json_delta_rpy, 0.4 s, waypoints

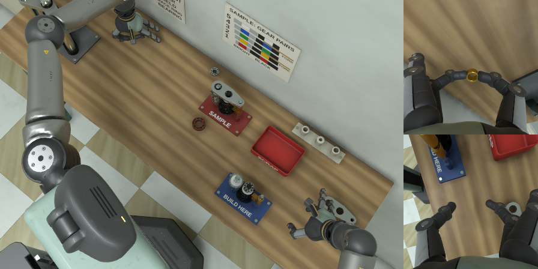R 523 -255 97, 0 47 -88, 100 0 0, 58, tips 0 -38 145, 23 102 129, 0 37 147, -23 102 129. L 529 594 42, 0 0 -100, -86 50 0, 16, tips 0 20 128, 23 -89 140, 0 -13 130, -23 -90 139. Base. Camera 154 -229 1448, 22 26 -94, 76 -65 0

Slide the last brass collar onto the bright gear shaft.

{"right": {"position": {"x": 0.2, "y": -0.2, "z": -0.3}, "thumb": {"thumb_x": 0.0, "thumb_y": -0.8, "thumb_z": 0.0}, "index": {"index_x": 0.0, "index_y": 0.0, "index_z": 0.3}, "middle": {"middle_x": 0.0, "middle_y": -0.5, "middle_z": 0.0}, "ring": {"ring_x": 0.0, "ring_y": -0.3, "ring_z": 0.8}}, "left": {"position": {"x": -28.5, "y": -89.8, "z": 29.2}, "rotation": {"roll": -0.1, "pitch": 0.2, "yaw": 0.0}, "grip": 0.01, "thumb": {"thumb_x": 0.0, "thumb_y": -9.1, "thumb_z": -4.1}, "index": {"index_x": 0.0, "index_y": 3.2, "index_z": 2.0}, "middle": {"middle_x": 0.0, "middle_y": 15.2, "middle_z": -8.6}, "ring": {"ring_x": 0.0, "ring_y": 1.6, "ring_z": 1.4}}}
